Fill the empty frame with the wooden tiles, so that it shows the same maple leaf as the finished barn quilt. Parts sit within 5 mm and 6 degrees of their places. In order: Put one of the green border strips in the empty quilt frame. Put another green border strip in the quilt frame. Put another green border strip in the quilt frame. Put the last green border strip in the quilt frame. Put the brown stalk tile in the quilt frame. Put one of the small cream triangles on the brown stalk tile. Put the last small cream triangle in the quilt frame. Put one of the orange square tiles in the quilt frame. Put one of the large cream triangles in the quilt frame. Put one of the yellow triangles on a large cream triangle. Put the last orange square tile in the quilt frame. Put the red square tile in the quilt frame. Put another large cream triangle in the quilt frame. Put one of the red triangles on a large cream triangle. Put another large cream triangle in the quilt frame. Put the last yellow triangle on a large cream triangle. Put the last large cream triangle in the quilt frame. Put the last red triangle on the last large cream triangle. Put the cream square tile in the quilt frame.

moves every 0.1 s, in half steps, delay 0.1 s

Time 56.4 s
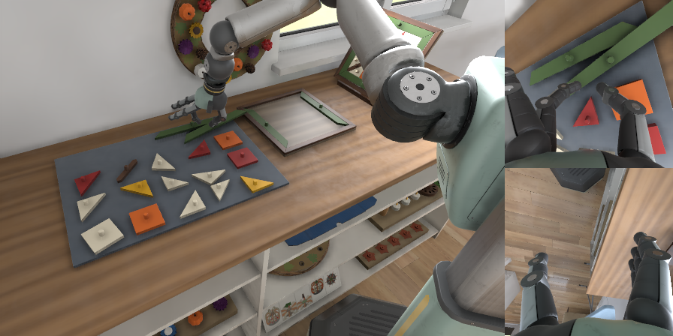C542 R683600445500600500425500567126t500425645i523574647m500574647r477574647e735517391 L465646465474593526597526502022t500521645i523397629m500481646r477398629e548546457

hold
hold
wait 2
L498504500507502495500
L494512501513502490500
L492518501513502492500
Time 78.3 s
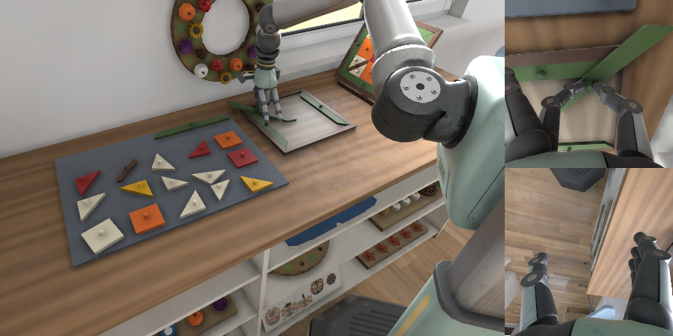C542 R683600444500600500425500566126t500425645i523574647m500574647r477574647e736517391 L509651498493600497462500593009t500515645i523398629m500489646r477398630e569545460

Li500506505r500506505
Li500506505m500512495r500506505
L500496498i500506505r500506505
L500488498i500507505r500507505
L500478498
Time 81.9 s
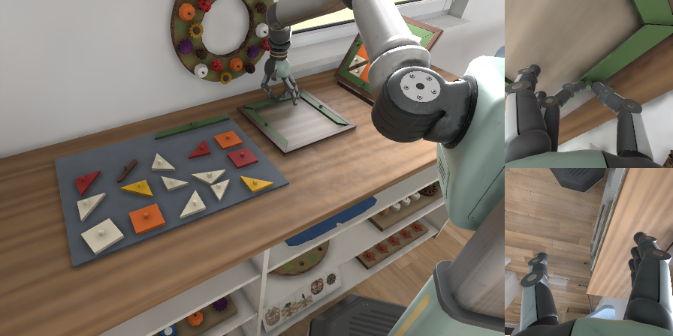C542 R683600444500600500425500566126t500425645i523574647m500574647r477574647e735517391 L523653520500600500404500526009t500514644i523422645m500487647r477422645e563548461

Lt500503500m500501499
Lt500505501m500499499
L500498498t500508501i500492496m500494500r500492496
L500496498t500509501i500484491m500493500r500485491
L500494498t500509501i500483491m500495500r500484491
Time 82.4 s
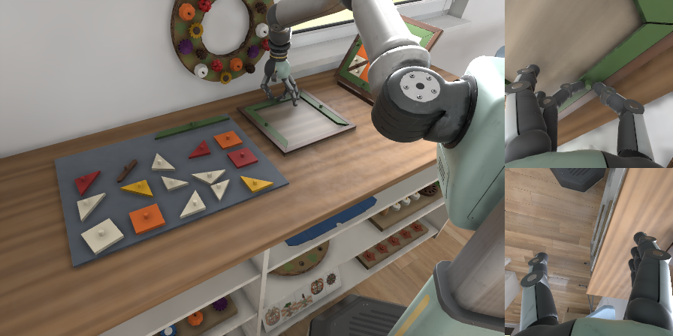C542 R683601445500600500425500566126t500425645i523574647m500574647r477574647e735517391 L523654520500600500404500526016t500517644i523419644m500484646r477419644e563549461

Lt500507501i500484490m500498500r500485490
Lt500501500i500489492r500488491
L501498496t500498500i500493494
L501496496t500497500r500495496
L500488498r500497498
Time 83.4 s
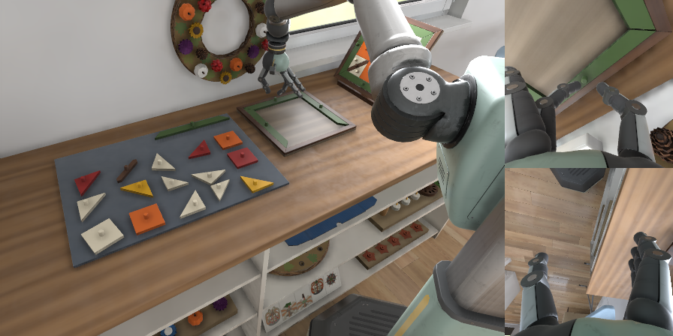C542 R683600445500600500425500566126t500425645i523574647m500574647r477574647e735517391 L520646518500600500404500527023t500521645i523400632m500480646r477398630e563545459

L411490442i500497498
L397496437
L393498434i500497497
L394498432i500499499
L395498434502502500500
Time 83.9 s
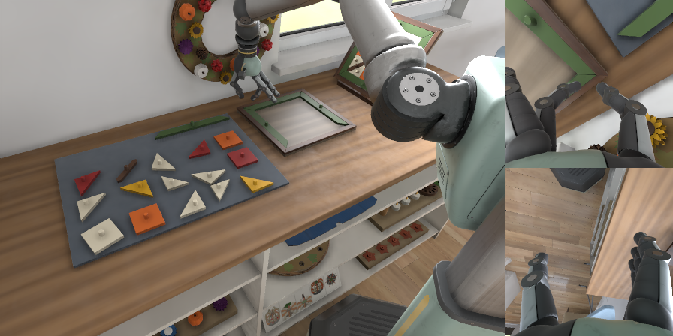C542 R683600445500600500425500566126t500425645i523574647m500574647r477574647e736517391 L494644502500600500404500527023t500521645i523398629m500480646r477399630e551543456

L396498432
L397498435
L397498435500500502500
L405502440
L414506445
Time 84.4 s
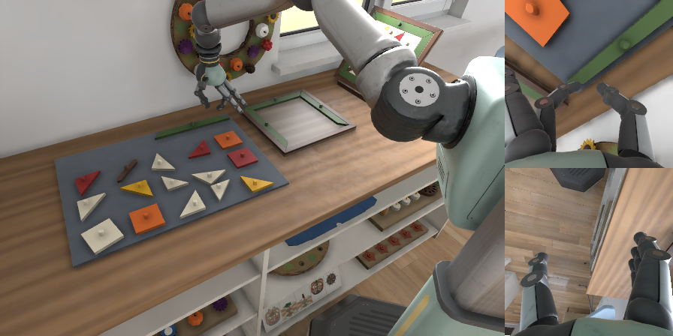C542 R683600444500600500425500566126t500425645i523574647m500574647r477574647e736517391 L467644484500600500404500529023t500521645i523397629m500480646r477399630e532546450

L433508455
L454508468
L476504481
L491502491
hold
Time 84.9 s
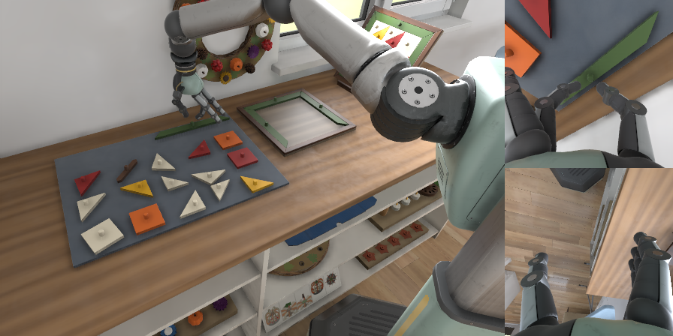C542 R683600444500600500425500566126t500425645i523574647m500574647r477574647e736517391 L453647475500600500404500529023t500521645i523398629m500480646r477399630e519551443

L500498498
hold
hold
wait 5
L504496499
hold
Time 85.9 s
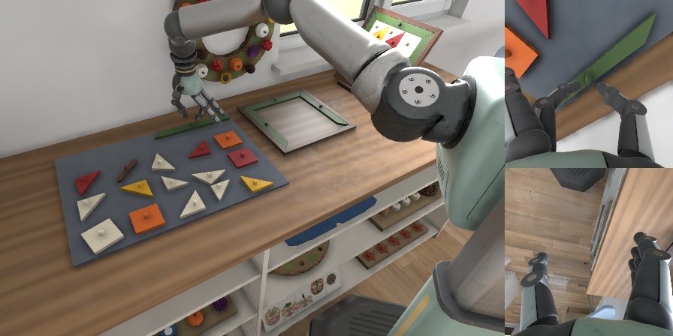C542 R683600445500600500425500566126t500425645i523574647m500574647r477574647e736517391 L452647475500600500404500528023t500521645i523398629m500480646r477399630e518551443

hold
hold
L500506498
L500516498
L502522496
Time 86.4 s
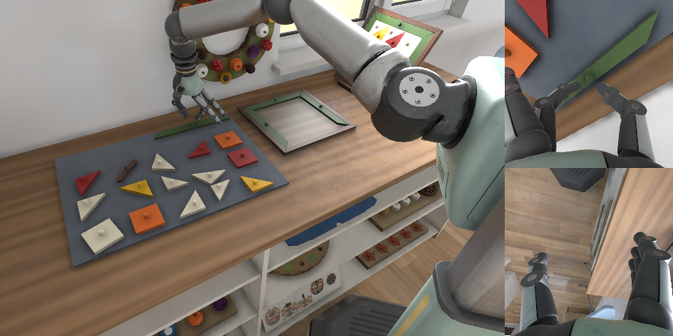C542 R683600444500600500425500566126t500425645i523574647m500574647r477574647e736517391 L453648476500600500404500528023t500521645i523398629m500480646r477399630e518552443

L502522496
L500518498
L500510498t500498500m500501500
L502504496t500495500m500504500
L502502496
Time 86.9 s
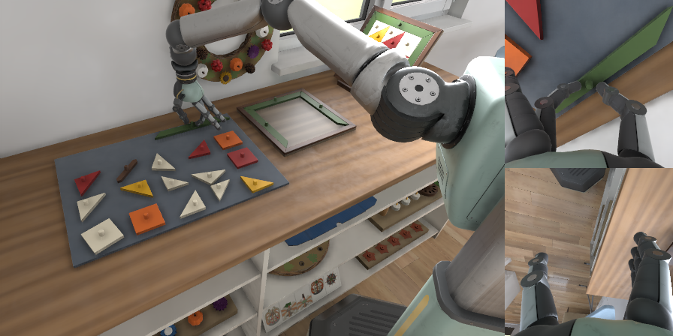C542 R683600445500600500425500566126t500425645i523574647m500574647r477574647e736517391 L452653476500600500404500528022t500520645i523398629m500481646r477399630e518555443

Lt500495500m500504500
Lt500495500m500504500
Lt500495500m500504500
Lt500495500m500504500
Lt500495500m500504500
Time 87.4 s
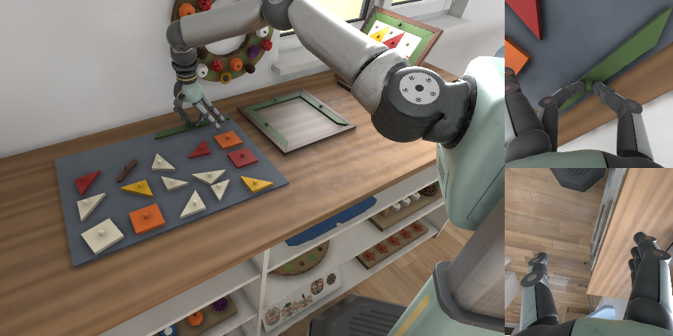C542 R683600445500600500425500566126t500425645i523574647m500574647r477574647e736517391 L452653476500600500404500529010t500515645i523398629m500487646r477399630e518555444

Lt500499500m500500501
Lt500497498i500501501m500505498r500500499
Lt500494497i500505504m500510496r500502502
Lt500492496i500506505m500513494r500506505
Li500506505r500507505
L502496496t500492497i500506505r500507505
L502486496i500506505r500507505
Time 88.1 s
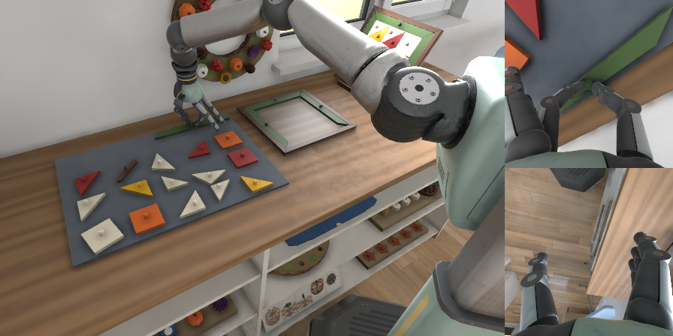C542 R683600445500600500425500566126t500425645i523574647m500574647r477574647e736517391 L452654476500600500404500529007t500513644i523403633m500488646r477404635e518555444

L504474499i500507505r500507504
L512460498i500507505r500507504
L525452495
L557458495i500504502m500512495r500506503
L592472491i500502501r500506503
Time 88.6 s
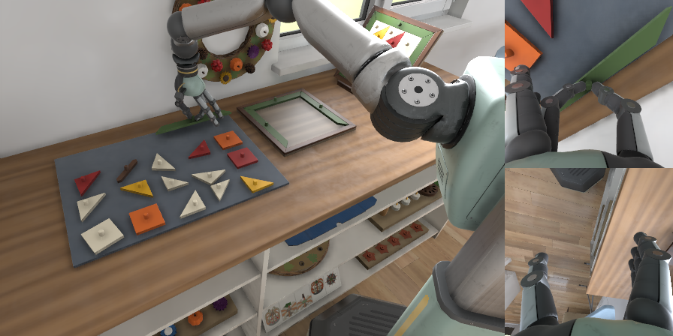C542 R683600445500600500425500566126t500425645i523574647m500574647r477574647e736517391 L455646475500600500404500528007t500513644i523411640m500488646r477414641e521550444

L616486490
L627494488i500503502r500505502
L631498488498498500500
L631498486
L629498486498498498500
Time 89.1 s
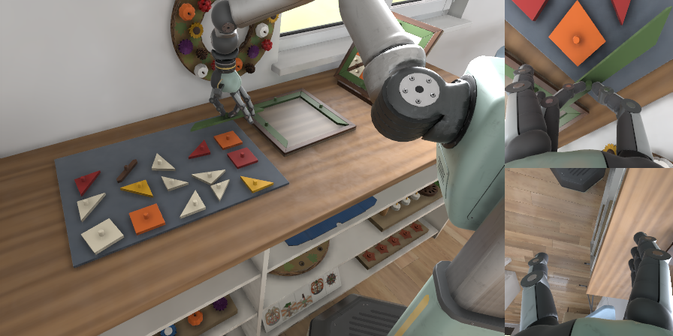C542 R683601445500600500425500567126t500425645i523574647m500574647r477574647e736517391 L485643474499600501404499528007t500513644i523415642m500488646r477422645e551540455

L631498486i500499499
L631498486
L633498487
L631498488498498500500i500502501
L629500488e607488465
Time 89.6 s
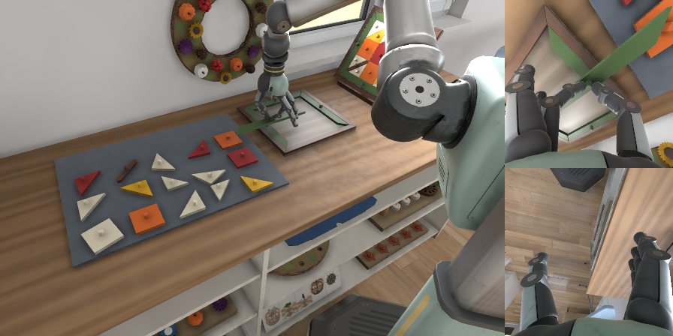C542 R683600445500600500425500566126t500425645i523574647m500574647r477574647e735517391 L520643472500600500404499527007t500513644i523416642m500488646r477422645e583535454

L618506489500498498500
L606512489
L586518491
L559518493
L533516496e517502492
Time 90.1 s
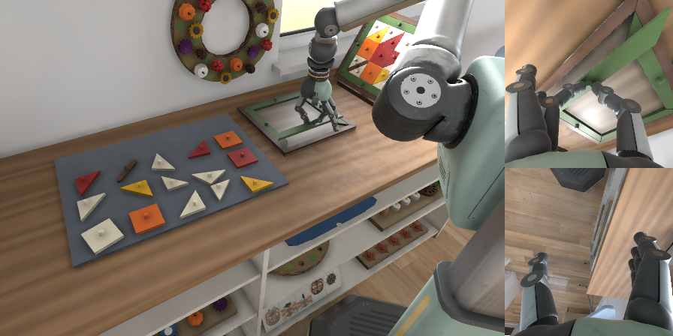C542 R683601444500600500425500566126t500425645i523574647m500574647r477574647e735517391 L550646470499600500403499526007t500513644i523418643m500488646r477422645e609535446

L514510498e498494498
L504504499e494494499
hold
hold
hold
